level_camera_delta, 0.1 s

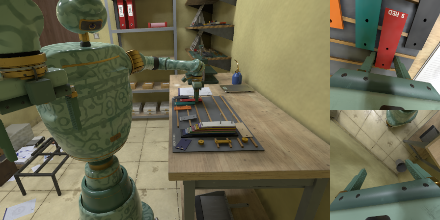R -232 180 312, 0 100 0, 56 0 83, 110. L 185 434 1175, -1 100 0, 2 0 100, 53. Base. Camera 463, -2 40 92, 100 5 0

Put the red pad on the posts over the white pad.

R500500500 L500500500501500499482 B500500500
